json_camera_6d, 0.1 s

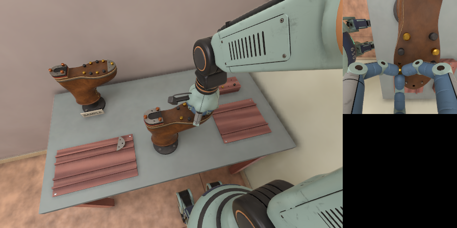R 89 4 556, -1 51 86, 28 -83 49, 6, tips 0 -11 132, 10 7 132, -10 5 132. Base. Head -14 60. Camera 747, 0 -50 -86
{"arm": {"position": [0.089, 0.004, 0.556], "rotation": [-0.960, -0.243, 0.135, 0.278, -0.828, 0.488], "gripper": 0.006, "thumb": [0.000, -0.011, 0.132], "index": [0.010, 0.007, 0.132], "middle": [-0.010, 0.005, 0.132]}, "base": [0.000, 0.000, 0.000], "head": [-0.246, 1.043]}

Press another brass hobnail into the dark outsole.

{"arm": {"position": [0.089, 0.007, 0.559], "rotation": [-0.961, -0.243, 0.135, 0.278, -0.828, 0.488], "gripper": 0.009, "thumb": [0.000, 0.006, 0.118], "index": [-0.011, -0.011, 0.108], "middle": [0.015, -0.005, 0.108]}, "base": [0.000, 0.000, 0.000], "head": [-0.246, 1.043]}
